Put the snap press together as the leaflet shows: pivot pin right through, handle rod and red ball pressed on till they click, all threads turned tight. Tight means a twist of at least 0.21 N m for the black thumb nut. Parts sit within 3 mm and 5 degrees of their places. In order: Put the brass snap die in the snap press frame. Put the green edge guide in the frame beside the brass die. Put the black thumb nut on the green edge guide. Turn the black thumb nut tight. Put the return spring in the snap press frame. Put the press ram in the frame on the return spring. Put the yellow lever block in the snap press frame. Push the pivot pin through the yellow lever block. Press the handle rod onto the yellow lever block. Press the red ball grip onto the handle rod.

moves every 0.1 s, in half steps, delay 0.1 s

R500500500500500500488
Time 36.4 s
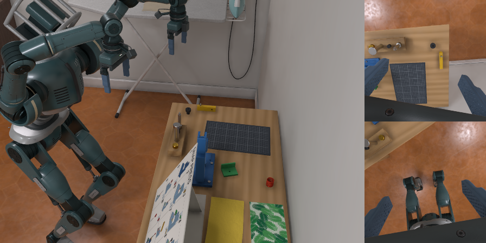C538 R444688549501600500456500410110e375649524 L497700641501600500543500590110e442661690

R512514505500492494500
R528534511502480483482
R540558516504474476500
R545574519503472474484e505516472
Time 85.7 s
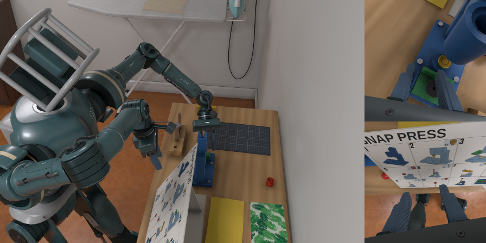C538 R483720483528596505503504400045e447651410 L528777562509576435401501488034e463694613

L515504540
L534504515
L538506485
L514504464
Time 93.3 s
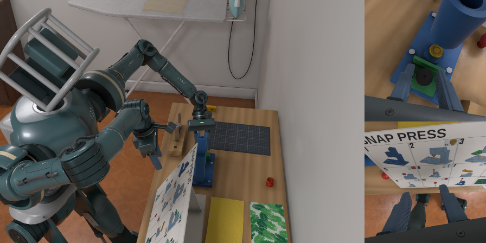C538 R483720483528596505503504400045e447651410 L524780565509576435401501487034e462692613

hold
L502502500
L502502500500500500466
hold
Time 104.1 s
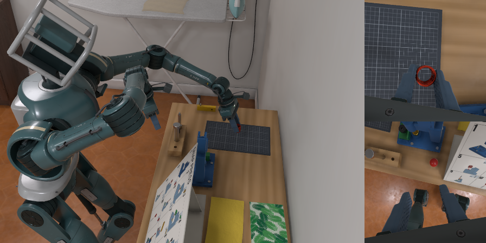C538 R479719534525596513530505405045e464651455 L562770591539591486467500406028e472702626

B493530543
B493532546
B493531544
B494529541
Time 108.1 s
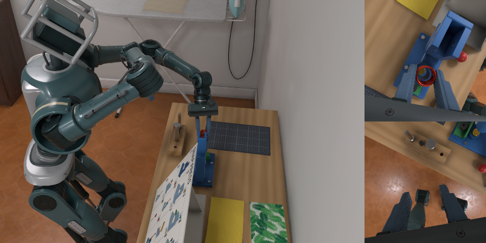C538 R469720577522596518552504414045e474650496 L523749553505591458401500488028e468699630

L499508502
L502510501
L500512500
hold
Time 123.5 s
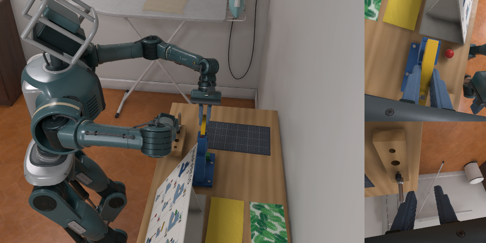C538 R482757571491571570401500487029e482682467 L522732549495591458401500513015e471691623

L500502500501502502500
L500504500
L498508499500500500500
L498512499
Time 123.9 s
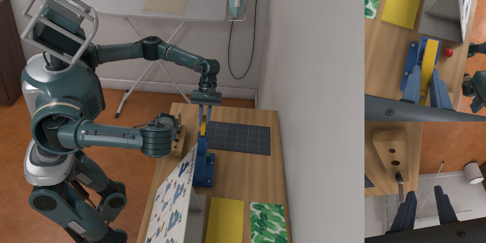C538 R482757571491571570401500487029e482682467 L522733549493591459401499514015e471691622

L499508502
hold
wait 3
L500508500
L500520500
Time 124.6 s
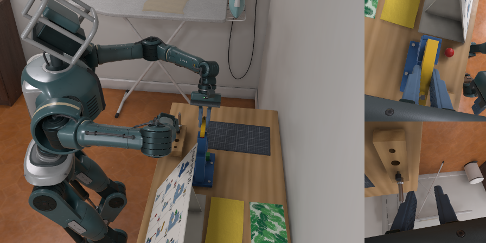C538 R482757571491571570401500487029e482682467 L522735549494591459401499514015e471692622

L500530500
L500540500
L499544498
L498544493
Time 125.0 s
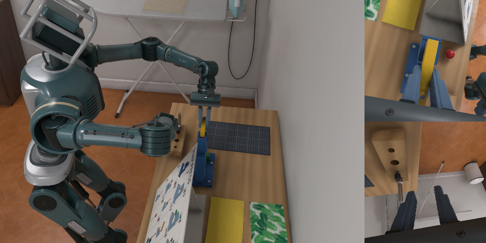C538 R481757571491571570401500487029e482682467 L522735549495590456401501514015e470693624

L498536491
L498536491
hold
L497534489505500504511
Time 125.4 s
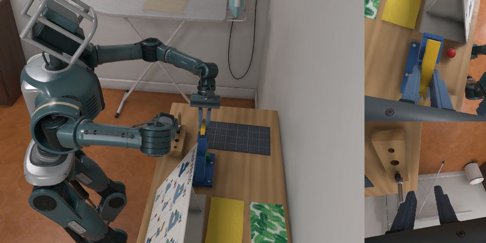C538 R481757571491571570401500487029e482683467 L522737549495590457401501514015e470694624

hold
hold
L502502501
L499498504502500499500
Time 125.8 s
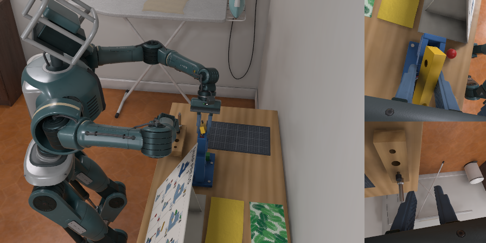C538 R482757570491571570401500487029e482683467 L522742547493591458401499514026e471696622

L502486507
L502472513
L504454522
L502446528
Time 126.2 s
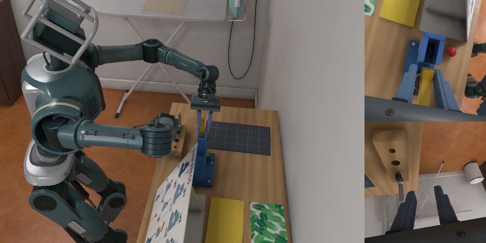C538 R482757571491571570401500487029e482682467 L522739549494591459401500514026e471694623

L496452541504492501500
L487464557510484503500
L478480575513476504500
L469490583517472505503e470474566
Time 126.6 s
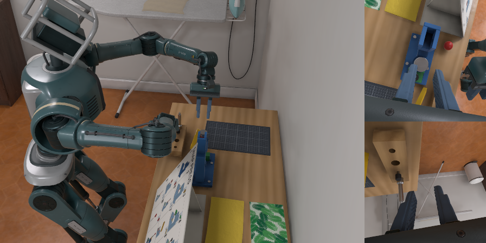C538 R481757571491571570401500487029e482682467 L521729558496592462400498508026e469688629

L467496584517468505500e466474565
R503498503 L468500580517468505500
R517496520 L468504578519468506500
R532498541 L469504576519466506500
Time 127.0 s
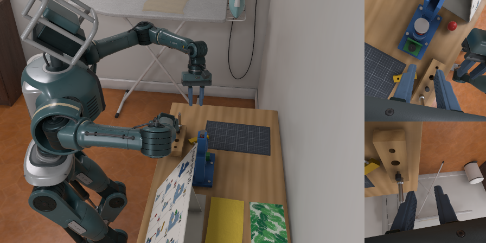C538 R482757571491571570401500487029e482683467 L514727576500596473401496484029e461684643

R540516554 L468508578519466506500
R544536555 L469510576519468506500
R547550554 L466514580519468506500
R544552549502502501500 L466518580519468506500
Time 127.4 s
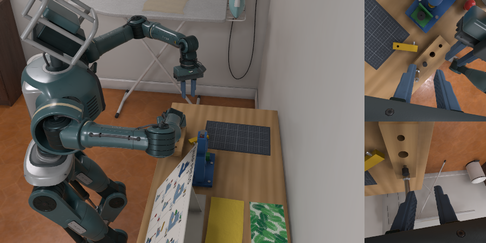C538 R490761581491571569401500487029e485691475 L507729592502599487409496459029e454681653

R540550541 L468530574517472505500
R535542529 L473538561513478504500
R521524515 L485528535508486502500
R507508504501500498500
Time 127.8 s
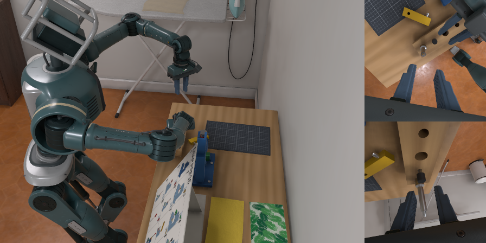C538 R498771590491571570401499487029e485704485 L500735608500600499419499441029e447682661

hold
hold
R496522520 L500500500
R494540536
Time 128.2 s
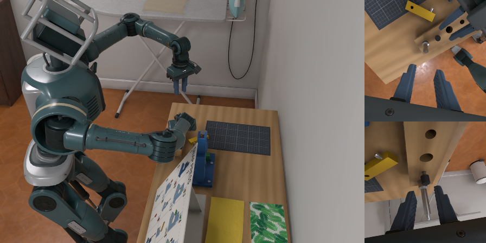C538 R499772590491571570401500487029e485705485 L500736609499600500421500439029e446683661

R492540535
R496528526
R497516516
R497510510
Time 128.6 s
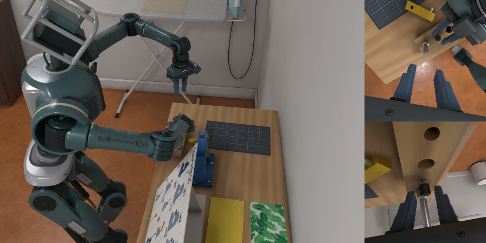C538 R498780597491571570401500487029e484711493 L500736609499600500421499439029e446683661

R500506506
R501502502500500500471
R500500500
hold
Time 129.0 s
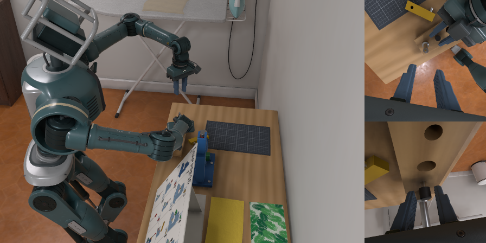C538 R498781599491571570401500487029e483712495 L500736609499600500421499439029e446683661

hold
hold
hold
R500498500
R500488500
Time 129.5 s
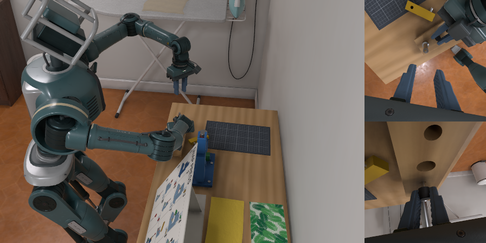C538 R498781599491571570401500487015e483712495 L500736609499600500421499439029e446683661

R500476500
R500460500
R499448496498498499500
R497448482489488495500
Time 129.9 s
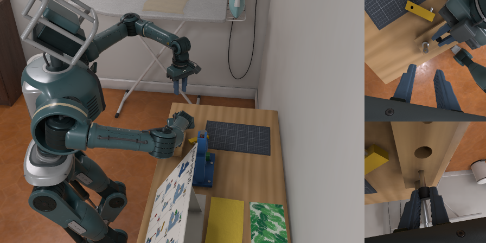C538 R498775598491571570401500487015e484708494 L500736609499600500421499439029e446683661

R495456467477478487500
R495464455468472482500e505424504
R493470446465468479500e502424509 Le501492498
R492474443461464478500
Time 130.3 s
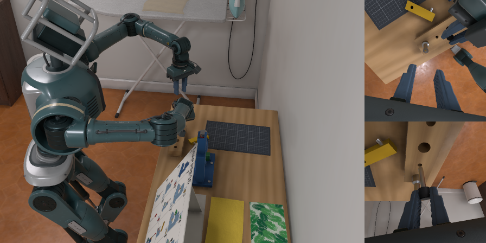C538 R497766591489583554405507471015e486695493 L500736609499600500421499439029e446683661

R493478446461464478500
R495482446461464478500
R497482447459464477500
R496482449459464477500
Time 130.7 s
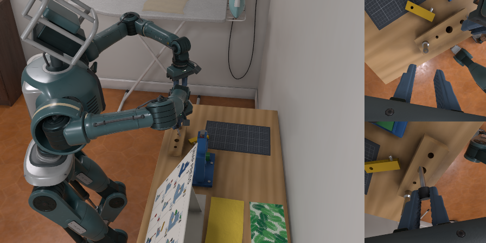C538 R496761579494596525418509444015e485681496 L500736609499600500421499439029e446682661

R500482450459464477500
R502482451461464478500
R502480452461464478500
R502480452459464477500
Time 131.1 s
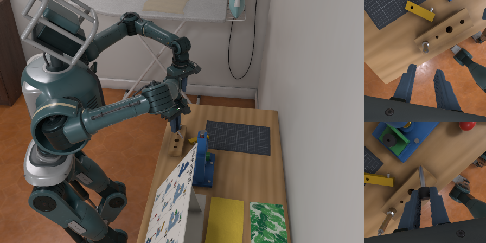C538 R496756568507600496437501422015e482671503 L500736609499600500421499439029e446682661

R502480452459464477500e475456536
R504480451461464478500
R506478452461464478500
R506476452461464478500
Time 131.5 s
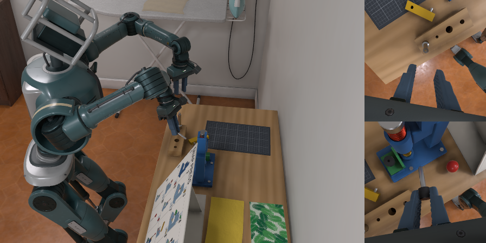C538 R496752558529591471459485410015e477662510 L500736609499600500421499439029e446682661

R509476450461464478500e488484513
R511476449463466478500e498496501
R514476452465468479500e501498496
R523478457466470480500e498496499
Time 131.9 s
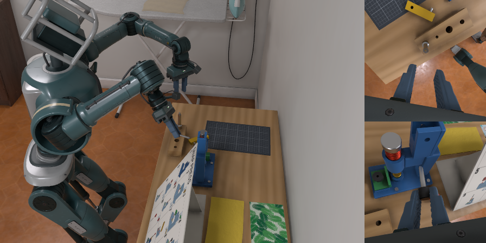C538 R499746547552574458479463409015e474658513 L500736609499600500421499439029e446682661

R527484464472476483500e503502497
R519492479484486491500e504504495
hold
hold
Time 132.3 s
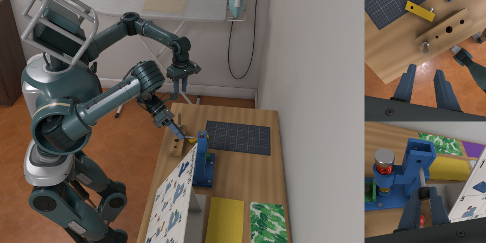C538 R503744541565561455488450414015e474658512 L500736609499600500421499439029e446682661

R499500502500500500500
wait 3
R500502500
hold
hold
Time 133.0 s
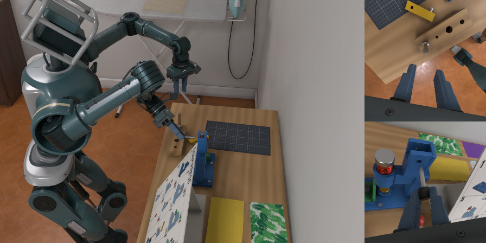C538 R503744541565561455488450414015e474658512 L500736609499600500421499439029e446682661

hold
R504498501
R508498502499500502500
R510498501
R508498500
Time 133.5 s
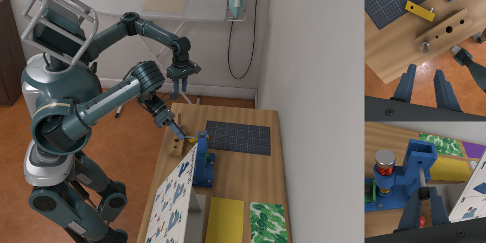C538 R504744541565562455488450414015e475658512 L500736609499600500421499439029e446682661

R509500498
R511500497
R518500497
R520500497
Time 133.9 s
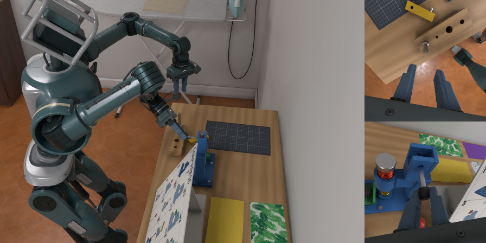C538 R506744541564562455489450414015e475659511 L500736609499600500421499439029e446682661

R513500498
hold
hold
hold
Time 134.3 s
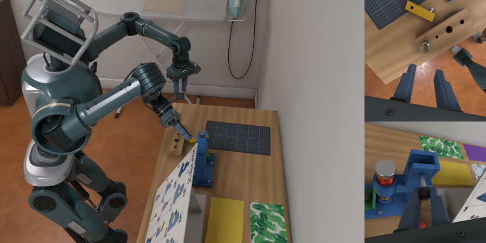C538 R509744540565562455489450414015e475659510 L500736609499600500421499439029e446682661

R496500501 L519512485509504505515
R489500503 L537528467516508509530
R483500501 L546548459520510510500
R479500502 L544562463520508510532
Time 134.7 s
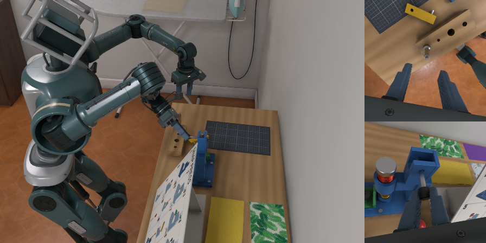C538 R507744541565562455489450414015e475659510 L505740605495600508418500442046e452682655

R469500505 L542572465522510511500
R467500507 L542574465522510511529
R470500503 L541574468521510508500
R477500501 L540576470519508508526
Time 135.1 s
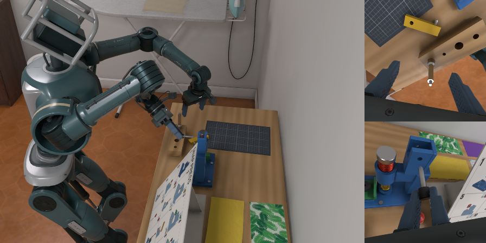C538 R501743542565562455489450414015e474658512 L514755597488596524415502448082e465688636

R487500502 L538580472519508508500
R496500501 L534578477515508506500
L525572487511506505500
L516562496510504503500
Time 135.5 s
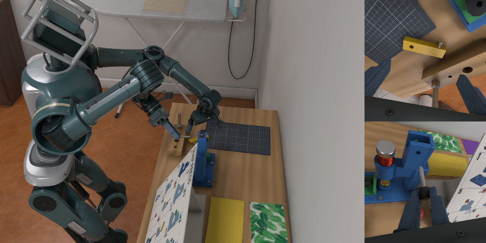C538 R498743542565562455489450414015e474658513 L522772592483592537412503453104e472699615

L509538498
hold
hold
L499500502
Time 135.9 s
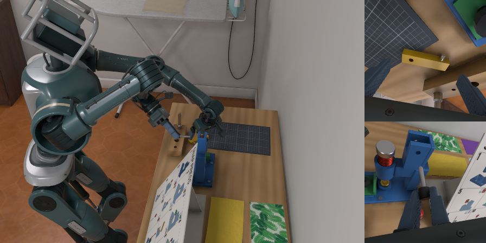C538 R498743542565562455489450414015e474658513 L524778592483590540411503454104e472705607

L499502502
L496514507
L492526512501502498500
L492534514
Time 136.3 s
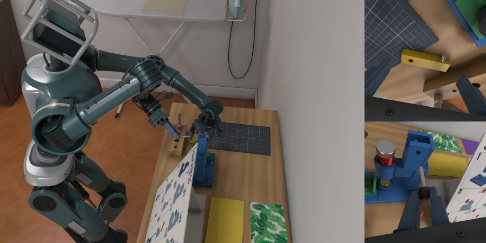C538 R498743542565562455489450414015e474658513 L523780593483590540411504455104e472706608

L494534515
L496530513
L496528513
L495522509
